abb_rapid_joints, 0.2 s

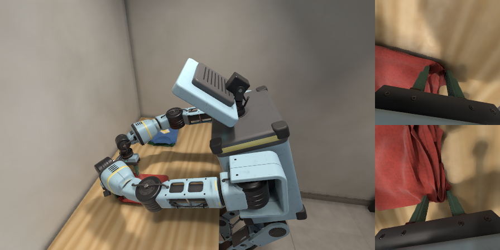R joints 103 4 -98 40 -82 80 -54, 607 -70 817, -15 8 -99, 99 0 -15, 44. L joints 97 4 -80 39 -100 87 124, 613 84 816, -14 -6 -99, 99 -1 -14, 39. Torso joints 432. Base. Camera 199 680 1650, 11 -84 -54, -99 -13 1
T_ROB_R: MoveAbsJ [102.6,3.5,-97.6,40.0,-82.1,80.3,-54.3], vmax, fine, tool0;
T_ROB_R: g_MoveTo 43.5;
T_ROB_L: MoveAbsJ [96.8,4.2,-80.2,39.4,-99.9,87.0,123.9], vmax, fine, tool0;
T_ROB_L: g_MoveTo 38.7;
Set_torso [431.7];
Set_base [0.0,0.0,0.0];

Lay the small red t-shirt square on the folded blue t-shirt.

T_ROB_R: MoveAbsJ [102.5,1.0,-97.3,34.4,-81.9,81.1,-57.3], vmax, fine, tool0;
T_ROB_R: g_MoveTo 47.7;
T_ROB_L: MoveAbsJ [97.6,1.8,-80.1,34.2,-99.8,86.7,121.2], vmax, fine, tool0;
T_ROB_L: g_MoveTo 46.9;
Set_base [-0.1,0.0,0.0];
